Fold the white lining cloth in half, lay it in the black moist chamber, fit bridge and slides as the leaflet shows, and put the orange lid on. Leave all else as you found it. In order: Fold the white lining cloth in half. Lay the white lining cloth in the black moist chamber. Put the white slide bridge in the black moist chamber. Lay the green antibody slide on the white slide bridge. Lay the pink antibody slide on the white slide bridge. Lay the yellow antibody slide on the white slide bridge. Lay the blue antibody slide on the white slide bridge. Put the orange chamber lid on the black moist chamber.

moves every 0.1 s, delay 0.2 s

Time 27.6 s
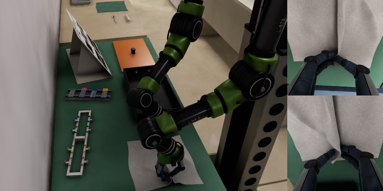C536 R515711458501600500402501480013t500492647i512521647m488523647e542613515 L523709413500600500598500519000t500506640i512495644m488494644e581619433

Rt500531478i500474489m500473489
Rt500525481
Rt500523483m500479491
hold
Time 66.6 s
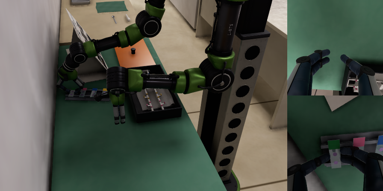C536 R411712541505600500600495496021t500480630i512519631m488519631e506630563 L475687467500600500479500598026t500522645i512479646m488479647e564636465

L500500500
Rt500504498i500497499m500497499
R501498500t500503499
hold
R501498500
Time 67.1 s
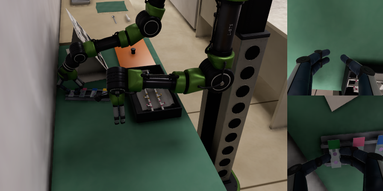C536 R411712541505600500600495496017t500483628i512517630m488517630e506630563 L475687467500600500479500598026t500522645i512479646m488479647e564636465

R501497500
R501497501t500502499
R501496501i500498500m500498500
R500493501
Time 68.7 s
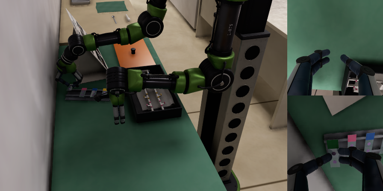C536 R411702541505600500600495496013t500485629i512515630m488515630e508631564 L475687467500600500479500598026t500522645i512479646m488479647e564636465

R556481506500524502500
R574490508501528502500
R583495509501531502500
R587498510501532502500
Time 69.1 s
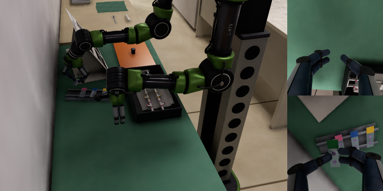C536 R423695543503600499597497476013t500485628i512515630m488515630e517633566 L475687467500600500479500598026t500522645i512479646m488479647e564636465

R589500511501532501500
R589500511502532501500
R589500511502532501500
R588500511502532501500
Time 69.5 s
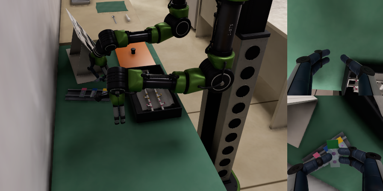C536 R451694546500600499583499444013t500485629i512515630m488515630e540636573 L475687467500600500479500598026t500522645i512479646m488479647e564636465

R588500511502532501500
R587500511502532500500
R583501510502530500500
R573506509501527500500
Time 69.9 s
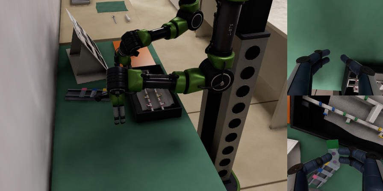C536 R479694549498600501557502418013t500485629i512515630m488515630e556633586 L475687467500600500479500598026t500522645i512479646m488479647e564636465

R560512508500522500500
R541518506500517500500
R524520504500513499500
R511516501
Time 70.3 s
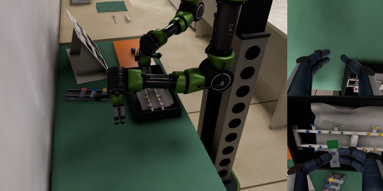C536 R502696552497600503531504405013t500485629i512515630m488515630e560628601 L475687467500600500479500598026t500522645i512479646m488479647e564636465

R505511500500505499500
hold
hold
R501501500
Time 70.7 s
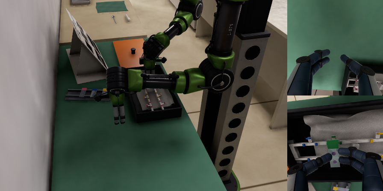C536 R506701553498600503522504402013t500485629i512515630m488515630e559628604 L475687467500600500479500598026t500522645i512479646m488479647e564636465

hold
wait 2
R500503499501501499500
R499506499502501498500
R499508499
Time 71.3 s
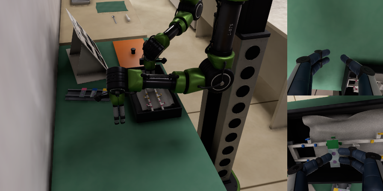C536 R506702553498600503521504402013t500485629i512515630m488515630e559628603 L475687467500600500479500598026t500522645i512479646m488479647e564636465

R500508499
R501508499
R501507500
R501505500
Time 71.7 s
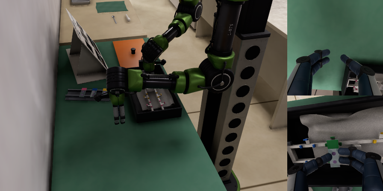C536 R506704553500600505520505402013t500485629i512515630m488515630e558629601 L475687467500600500479500598026t500522645i512479646m488479647e564636465

hold
hold
hold
hold
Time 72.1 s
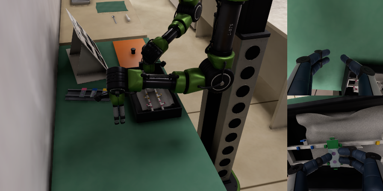C536 R506706553500600505520505402013t500485629i512515630m488515630e557629601 L475687467500600500479500598026t500522645i512479646m488479647e564636465

hold
Ri500499500m500499500
R500500501t500499500i500501500m500501500
Rt500497501i500503501m500503501
Rt500496501i500504501m500504501
Rt500496501
Rt500498500
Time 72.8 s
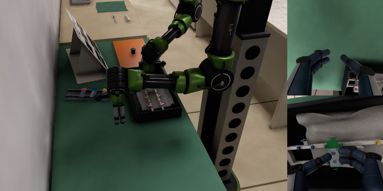C536 R506706553500600505520505402016t500483629i512516630m488516630e557629601 L475687467500600500479500598026t500522645i512479646m488479647e564636465

Ri500502500m500502500
R501500500
hold
R501500501i500502501m500502501
R501497501i500502501m500502501
R501492501m500502501
R501485500
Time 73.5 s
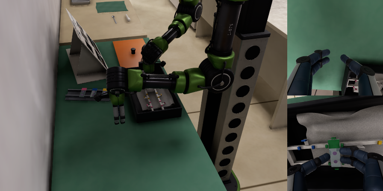C536 R506706553500600505520505402021t500480629i512518630m488518630e558629601 L475687467500600500479500598026t500522645i512479646m488479647e564636465

R501479500499499501500i500499500m500499500
R501473500498498502500i500499500
R501469501496496504500
R501468501495496504500
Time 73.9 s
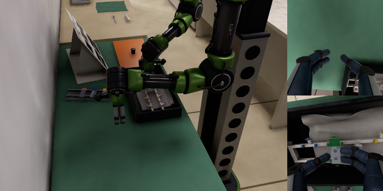C536 R506702553500600505520505402022t500480629i512519631m488520631e558628602 L475687467500600500479500598026t500522645i512479646m488479647e564636465

R501471501495496504500
R501479500496497503500
R501488500
hold
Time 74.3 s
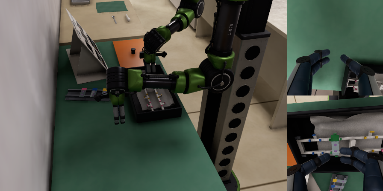C536 R506692553496600500524501403021t500480629i512519631m488518631e561626607 L475687467500600500479500598026t500522645i512479646m488479647e564636465

hold
hold
R501499500 L501499500
R501495500e500496500 L501495500e501495500
R501487500e500488500 L501487500e501488500
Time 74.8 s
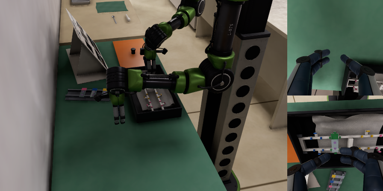C536 R506689553494600497526499403021t500480629i512519631m488518631e562625608 L475687467500600500479500598026t500522645i512479646m488479647e564636465

R501478500e500480500 L501478500e500480500
R501470500e500475500 L501470500e500475500
R501469500e500473500 L501468500e500473500
R501469500e500473500 L501469500e500473500
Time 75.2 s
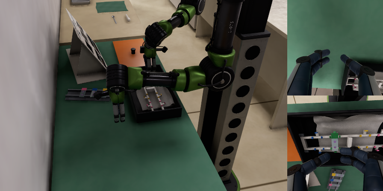C536 R506686553494600497526499403021t500480629i512519631m488518631e562622608 L475684467500600500479500598026t500522645i512479646m488479647e564633465

R500472500e500473499 L501472500e500473500
R500472500e500473499 L501473500e500473500
R500473500e500473499 L501473500e500473500
R501476500e499473500 L501476500e500473500
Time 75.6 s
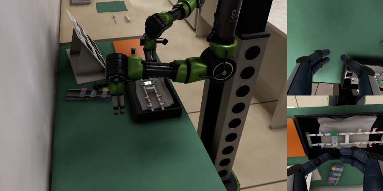C536 R506676553494600497526499403021t500480629i512519631m488518631e562613609 L475674467500600500480500598026t500522645i512479646m488479647e564624465

R501484500e499477500 L501483500e500477500
hold
hold
hold
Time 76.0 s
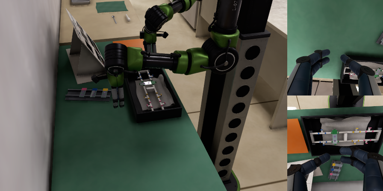C536 R506668553494600498526499403021t500480629i512519631m488518631e562604608 L475666467500600500479500598026t500522645i512479646m488479647e564615465

L500499500
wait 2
R489504498500494500500t500496500i500504500m500504500
R475510496500488499500
R457518493500480499500
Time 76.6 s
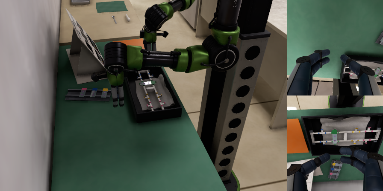C536 R506667553494600497526499403021t500480629i512519631m488518631e562603608 L475665467500600500479500598026t500522645i512479646m488479647e564614465

R443524492500474499500
R432529490500469499500
R425531490500466499500
R421533489501465499500
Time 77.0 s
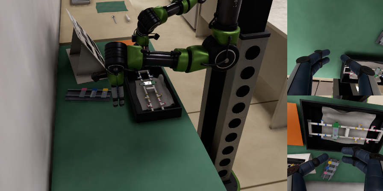C536 R494672551496600496543498410029t500477629i512522631m488522631e563606599 L475665467500600500479500598026t500522645i512479646m488479647e564614465

R420533490501464499500
R420533489501464500500
R421532489500464500500
R423532489500465500500
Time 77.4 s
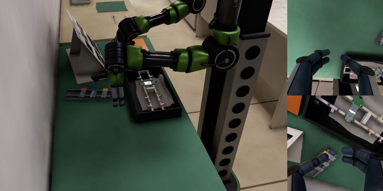C536 R470683547501600496574496433029t500476629i512523631m488522631e554612582 L475665467500600500479500598026t500522645i512479646m488479647e564614465

R426530490501466500500
R434527491501470500500
R443523492501474501500
R456517493500480501500
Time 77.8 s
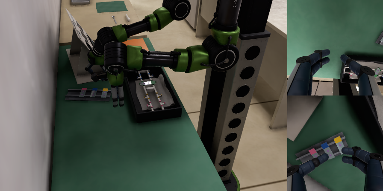C536 R444694544505600498594495467029t500476629i512523631m488522631e535614571 L475665467500600500479500598026t500522645i512479646m488479647e564614465

R468512495500485501500
R481507497500491501500
R490504498500495501500
hold
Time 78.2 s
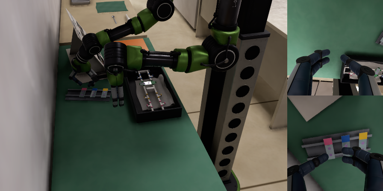C536 R428701541505600500600495492029t500476629i512523631m488522631e518612566 L475665467500600500479500598026t500522645i512479646m488479647e564614465

hold
hold
hold
R500507500
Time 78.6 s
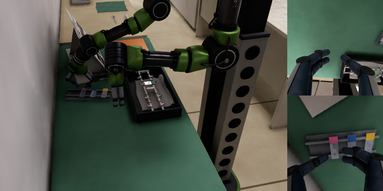C536 R425702541505600500600495496029t500476629i512523631m488522631e515611565 L475665467500600500479500598026t500522645i512479646m488479647e564614465

R499514499
R499519499499500500500
R500520500
R500518500
R501514500500500500500
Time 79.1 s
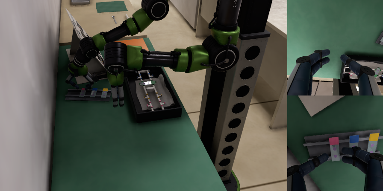C536 R424706540505600500600495496029t500476629i512523631m488522631e513610564 L475665467500600500479500598026t500522645i512479646m488479647e564614465

R501508500
hold
R501501500
Rt500504500i500495500m500495500
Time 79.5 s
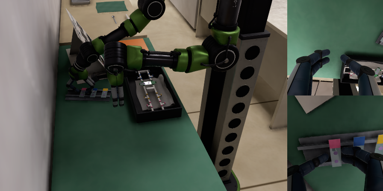C536 R424711540505600500600495496029t500476629i512523631m488522631e509609563 L475665467500600500479500598026t500522645i512479646m488479647e564614465

Rt500505500
Rt500505500i500495500m500495500
Rt500505500i500495500m500495500
Rt500501499i500499499m500499499
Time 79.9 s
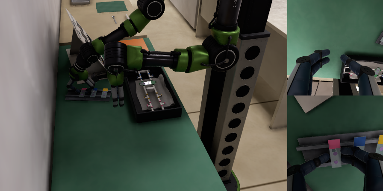C536 R424712540505600500600495496023t500479629i512519631m488519631e509609563 L475665467500600500479500598026t500522645i512479646m488479647e564614465

Rt500502498i500498498m500498498
Rt500503498m500498498
R501499501i500498499m500498499
Ri500498500
R501498501
R501497500m500498500
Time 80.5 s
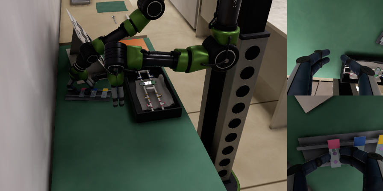C536 R424712540505600500600495496017t500482628i512517630m488517630e509609563 L475665467500600500479500598026t500522645i512479646m488479647e564614465

R501497500
R501497500t500502500i500498500m500498500
R500495500
R500493500m500498500
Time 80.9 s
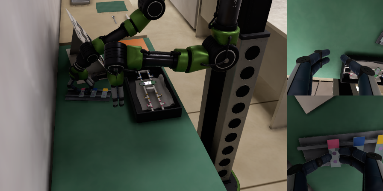C536 R424711540505600500600495496015t500484628i512516630m488515630e509609563 L475665467500600500479500598026t500522645i512479646m488479647e564614465

R501487500t500502499i500498499
R501482500
R501477500m500498499
R501478500
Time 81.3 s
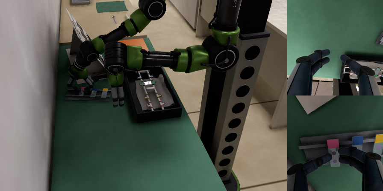C536 R424709540505600500600495496014t500484628i512515630m488515630e511610563 L475665467500600500479500598026t500522645i512479646m488479647e564614465

R501484500
hold
hold
hold
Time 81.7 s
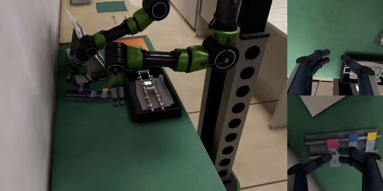C536 R424702540505600500600495496014t500484628i512515630m488515630e514611565 L475665467500600500479500598026t500522645i512479646m488479647e564614465

R501499501
hold
R503493500500503500500
R507482498500507500500
R521476493500514501500
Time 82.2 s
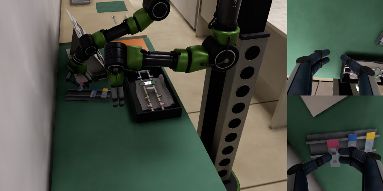C536 R424702540505600500600495496014t500484628i512515630m488515630e515611565 L475665467500600500479500598026t500522645i512479646m488479647e564614465

R542478485500520501500
R563486479501526502500
R575493474501529502500
R581497473501531502500
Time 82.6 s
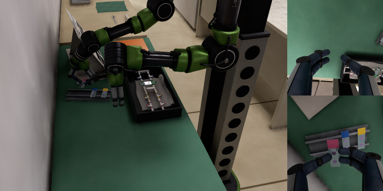C536 R430696539504600499599496484014t500484628i512515630m488515630e522612566 L475665467500600500479500598026t500522645i512479646m488479647e564614465

R583499472501532502500
R583500472501532501500
R583500472501532501500
R584500472501532501500
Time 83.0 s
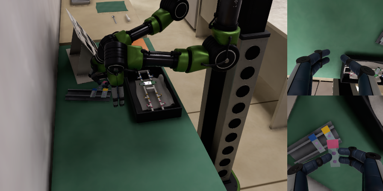C536 R455694530501600499588498452013t500484628i512515630m488515630e536614571 L476665467500600500479500598026t500522645i512479646m488479647e564614465

R584500472501532500500
R583500472501532500500
R582500472502531500500
R575503475501529499500
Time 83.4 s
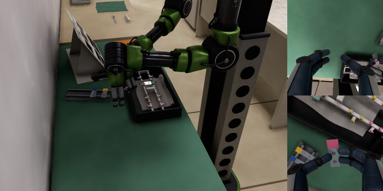C536 R482694521499600500565501424013t500485628i512514630m488514630e540614576 L475665467500600500479500598026t500522645i512479646m488479647e564614465

R565508479500525499500
R548515485499520499500
R530519491501515498500
R516518495502511498500
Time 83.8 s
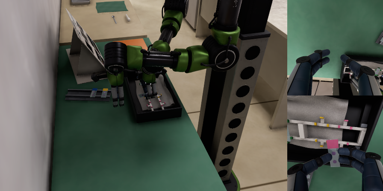C536 R504695513497600501539502408013t500485628i512514630m488514630e538614574 L475665467500600500479500598026t500522645i512479646m488479647e564614465

R507513498502507498500
R503508499
hold
hold
